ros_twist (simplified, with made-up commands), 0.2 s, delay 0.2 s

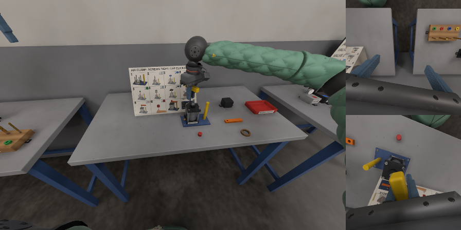R 653 -24 199, 0 0 -100, -70 72 0, 17. L 546 656 448, 0 0 -100, 0 100 0, 110. Base. Camera 144 13 503, 76 8 -65, 10 -99 0

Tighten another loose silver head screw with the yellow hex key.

right_twist: {linear: {x: 0.000, y: 0.000, z: 0.000}, angular: {x: 0.00, y: 0.00, z: 0.00}}
right_gripper: {position: 0.001}
left_twist: {linear: {x: 0.000, y: 0.000, z: 0.000}, angular: {x: 0.00, y: 0.00, z: 0.00}}
left_gripper: {position: 0.110}
cmd_vel: {linear: {x: 0.000, y: 0.000}, angular: {z: 0.00}}
